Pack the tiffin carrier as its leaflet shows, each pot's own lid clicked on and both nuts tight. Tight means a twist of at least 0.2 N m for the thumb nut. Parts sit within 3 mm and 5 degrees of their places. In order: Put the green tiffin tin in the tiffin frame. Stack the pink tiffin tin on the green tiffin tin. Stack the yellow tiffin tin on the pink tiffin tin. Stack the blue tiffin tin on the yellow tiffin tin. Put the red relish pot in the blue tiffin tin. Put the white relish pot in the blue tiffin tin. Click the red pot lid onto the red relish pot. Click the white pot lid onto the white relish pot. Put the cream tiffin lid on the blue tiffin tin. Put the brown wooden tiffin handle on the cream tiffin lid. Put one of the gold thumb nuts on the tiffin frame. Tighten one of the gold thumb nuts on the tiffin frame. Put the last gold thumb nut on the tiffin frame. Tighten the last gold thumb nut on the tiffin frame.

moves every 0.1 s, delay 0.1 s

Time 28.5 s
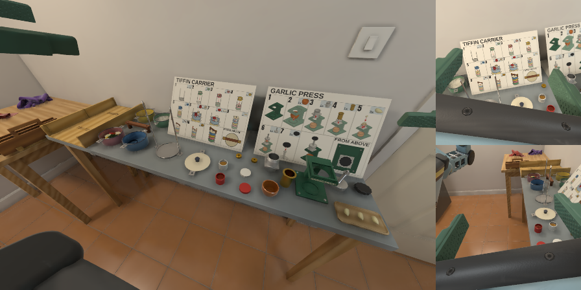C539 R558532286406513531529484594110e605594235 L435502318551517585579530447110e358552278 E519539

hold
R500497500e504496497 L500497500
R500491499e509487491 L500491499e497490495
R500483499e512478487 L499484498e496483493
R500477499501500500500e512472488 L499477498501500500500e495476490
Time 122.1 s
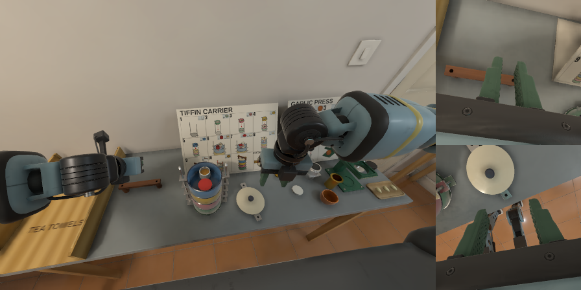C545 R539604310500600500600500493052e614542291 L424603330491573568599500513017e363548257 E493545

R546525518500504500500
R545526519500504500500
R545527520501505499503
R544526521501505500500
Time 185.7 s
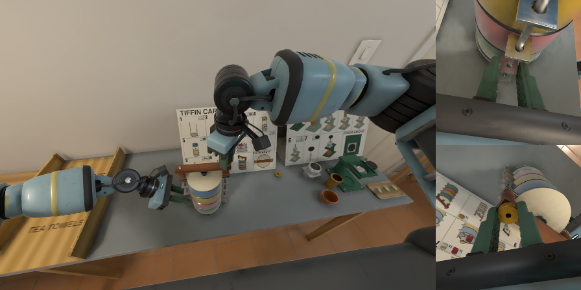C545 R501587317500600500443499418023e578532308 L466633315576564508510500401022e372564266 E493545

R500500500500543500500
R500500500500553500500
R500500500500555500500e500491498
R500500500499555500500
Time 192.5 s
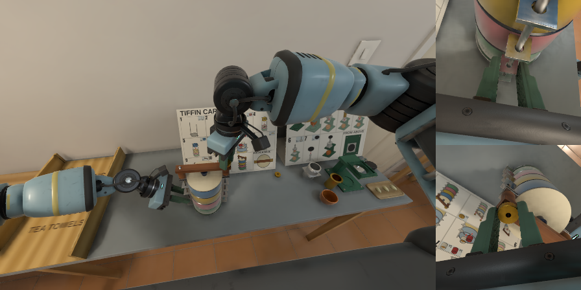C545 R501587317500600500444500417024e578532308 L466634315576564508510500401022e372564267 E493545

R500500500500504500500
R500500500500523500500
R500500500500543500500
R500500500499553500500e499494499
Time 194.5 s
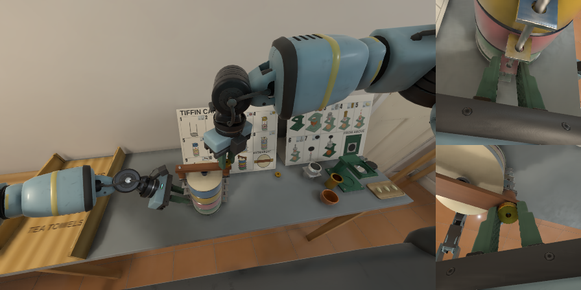C545 R501587317500600500579499562023e575516304 L467633315576565508510500401022e372564267 E493545

R500500500500556500500
R500500500500556501500e495485494
R500500499500555501500
R500500500499556500500
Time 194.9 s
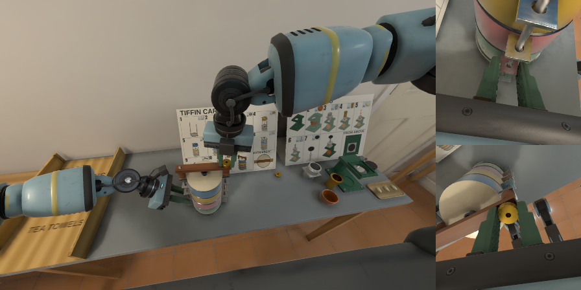C545 R501587317500600500596500473023e574511302 L466633315576565508510500401022e372564267 E493545

R500500500499552500500
R500500500500533500500
hold
hold
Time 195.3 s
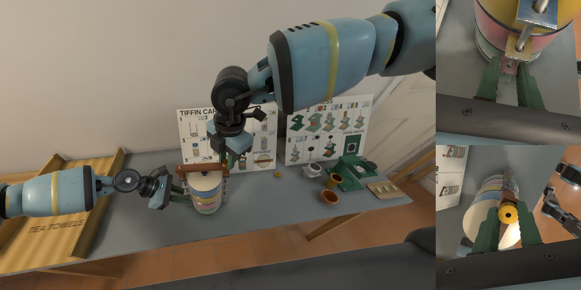C545 R501587317500600500565500424023e572507300 L466633315576565508510500401022e372564267 E493545

hold
R500500500500522500500
R500500500500541500500e494487493
R500500500500531500500
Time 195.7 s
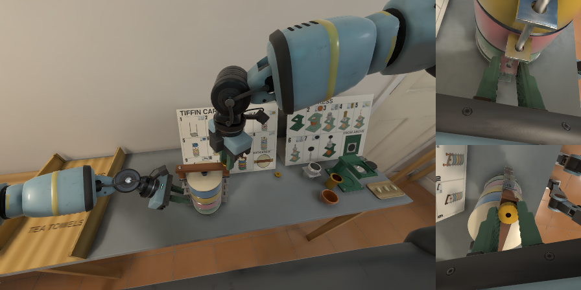C545 R501587317500600500547500412023e572506300 L466633315576565508510500401022e372564267 E493545

hold
R500500500500502500500
hold
R500500500500501500511
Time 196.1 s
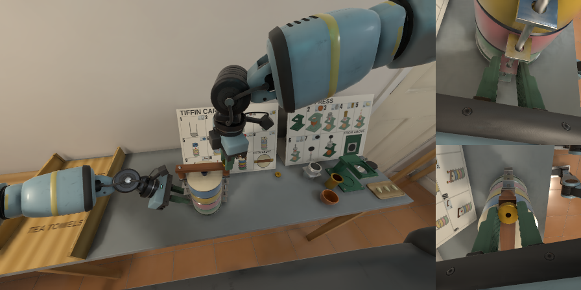C545 R501587317500600500531500405023e570503298 L467633314576565508510500401022e372564266 E493545

hold
hold
hold
R500500500500496500500
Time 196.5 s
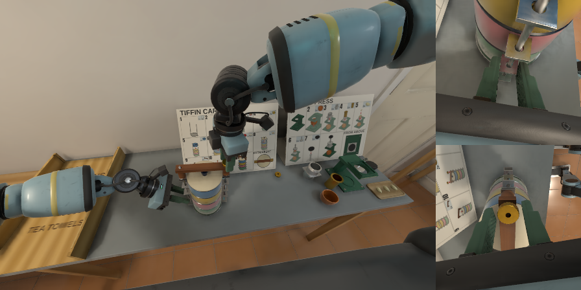C545 R501587317500600500530500405034e570503298 L467633315576565508510500401022e372564266 E493545

R500500500500477500500
R500500500500457500500
R500500500500447500500
R500500500500446500500e506512506
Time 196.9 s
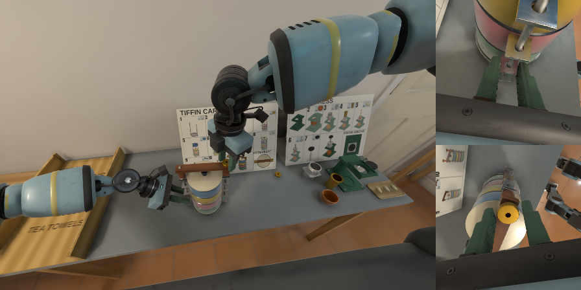C545 R501587317500600500560500420034e572506300 L467633315576565508510500401022e372564266 E493545

R500500500500445500500
R500500500501445500500
R500501500501445500500
R500500500500445500500e504511504
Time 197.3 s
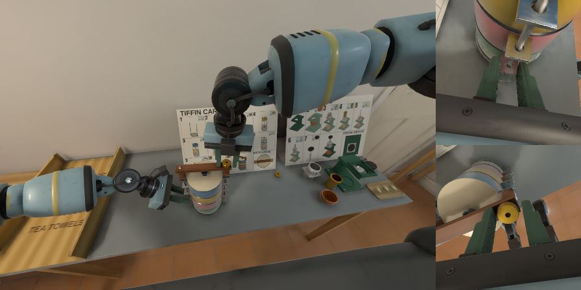C545 R501588317500600500600500499034e574512303 L467634315576565508510500401022e372564267 E493545

R500500500500445500500
R500500500500445500500
R500500499500446500500e503509503
R500500500500446500500
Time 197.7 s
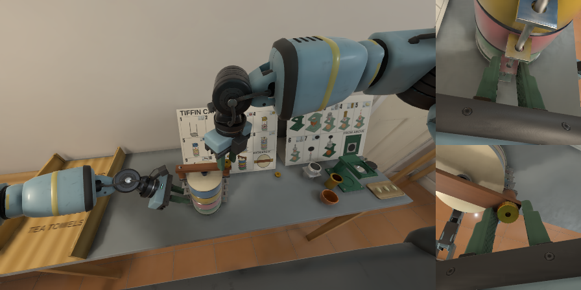C545 R501587317500600500568500573034e576517305 L466633315576565508510500401022e372564267 E493545

R500500500500445500500
R500501500500445500500e502510503
R499500500501446500500
R500500500500446500500
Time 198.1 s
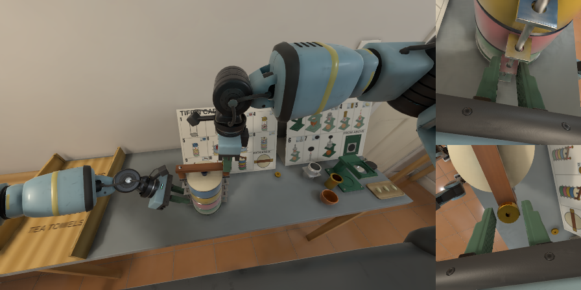C545 R501587317500600500503500600034e577522306 L466633315576565508510500401022e372564267 E493545

R500500500500445500500e502508502
R500501500500449500500
R500500500500468500500
R500500500500488500500
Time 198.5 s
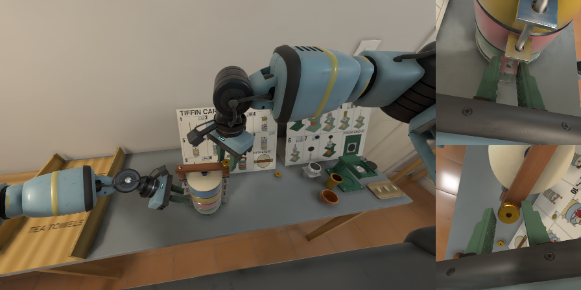C545 R501587317500600500431500572034e577525307 L466633315576564508510500401022e372564267 E493545

hold
hold
R500500500500500500466
hold
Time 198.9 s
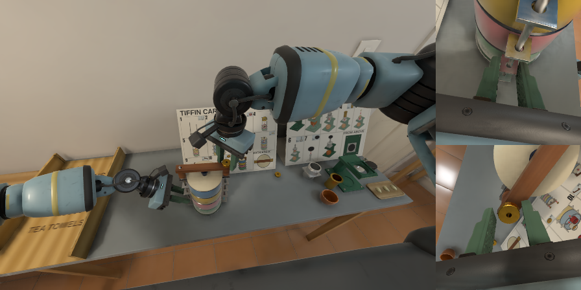C545 R501587317500600500424500564033e578526307 L466633315576565508510500401022e372564267 E493545

R500500500
hold
R500500500500504500500
R500500500500524500500
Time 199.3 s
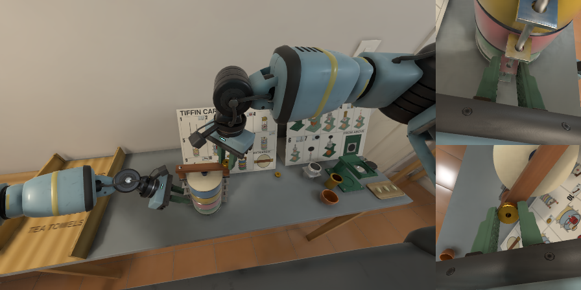C545 R501587317500600500424500565025e577526307 L467633315576564508510500401022e372564267 E493545

R500500500500544500500e499492499
R500500500500553500500
R500500500500556500500e500490497
R500500500500556500500
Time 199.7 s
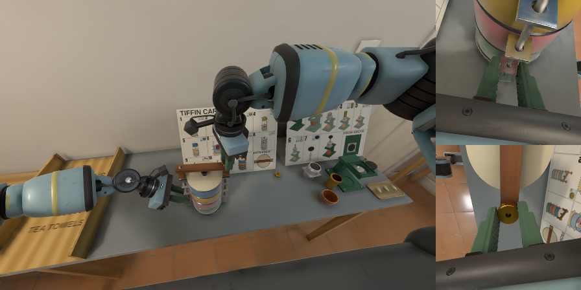C545 R501587317500600500477500597025e577523306 L466633315576564508510500401022e372564267 E493545

R500500500500556500500e499487496
R500500500500557500500
R500500500500557500500
R500500500500556500500
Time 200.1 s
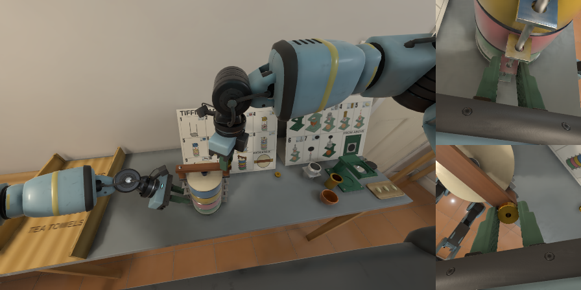C545 R501588317500600500556500583025e576519305 L467633315576564508510500401022e372564267 E493545

R500499500500555500500e496488496
R500499500500555500500
R500499500500556500500
R500499500500556500500e496485494
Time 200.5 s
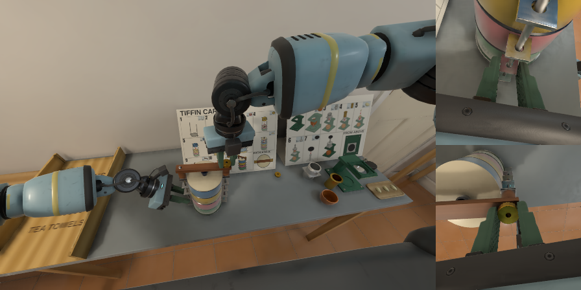C545 R501588317500600500599500516025e575515304 L466633315576564508510500400022e372564267 E493545

R500499500500557500500
R500499500500557500500
R500500500500552500500
R500500500500534500500
